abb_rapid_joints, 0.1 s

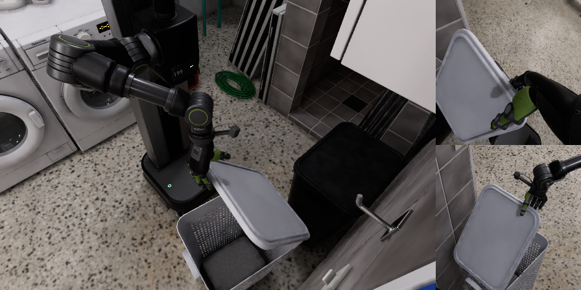R joints 148 50 30 115 105 65 -46, 474 -165 890, 14 51 -85, 15 -86 -49, 83, tips 16 -2 113, 25 98 111, 6 102 114, -11 101 110, -29 98 91. Torso joints 686. Camera 794 -446 1562, -46 41 -79, 66 75 0
MoveAbsJ [148.0,49.5,30.2,114.7,104.5,65.4,-46.1], vmax, fine, tool0;
g_MoveTo 83.5;
Set_thumb [16.1,-2.0,113.3];
Set_index [25.4,97.5,110.6];
Set_middle [6.4,102.1,114.4];
Set_ring [-11.5,100.8,110.4];
Set_little [-29.3,97.5,90.9];
Set_torso [686.5];

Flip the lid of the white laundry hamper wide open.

MoveAbsJ [148.2,43.6,37.3,113.2,109.3,67.7,-46.4], vmax, fine, tool0;
Set_index [25.4,99.5,109.6];
Set_middle [6.4,101.5,114.7];
Set_ring [-11.4,101.8,110.0];
